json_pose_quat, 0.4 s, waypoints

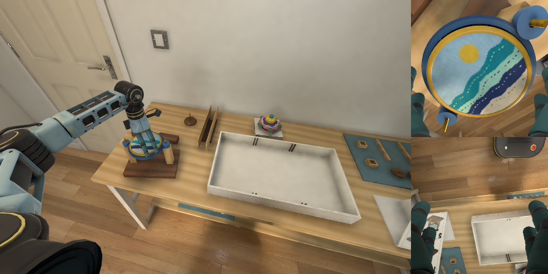R 308 -360 370, 0 0 -100, 0 100 0, 112, tips 19 -66 131, 19 66 131, -19 66 131, -19 -66 131. L 494 425 160, -4 0 -100, -58 -81 3, 112, tips 19 78 124, 19 -78 124, -19 -77 125, -19 78 125. Base. Head 20 46. Camera 129 28 681, 65 24 -72, 34 -94 0
{"right": {"position": [0.308, -0.360, 0.370], "rotation": [0.001, 0.000, -1.000, 0.000], "gripper": 0.112, "thumb": [0.019, -0.066, 0.131], "index": [0.019, 0.066, 0.131], "middle": [-0.019, 0.066, 0.131], "ring": [-0.019, -0.066, 0.131]}, "left": {"position": [0.494, 0.425, 0.160], "rotation": [0.008, 0.952, -0.305, -0.020], "gripper": 0.112, "thumb": [0.019, 0.078, 0.124], "index": [0.019, -0.078, 0.124], "middle": [-0.019, -0.077, 0.125], "ring": [-0.019, 0.078, 0.125]}, "base": [0.000, 0.000, 0.000], "head": [0.350, 0.798]}

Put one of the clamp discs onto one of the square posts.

{"left": {"position": [0.510, 0.379, 0.201], "rotation": [-0.031, 0.948, -0.312, 0.060], "thumb": [0.019, 0.065, 0.131], "index": [0.019, -0.063, 0.132], "middle": [-0.019, -0.062, 0.131], "ring": [-0.019, 0.062, 0.131]}, "head": [0.348, 0.799]}
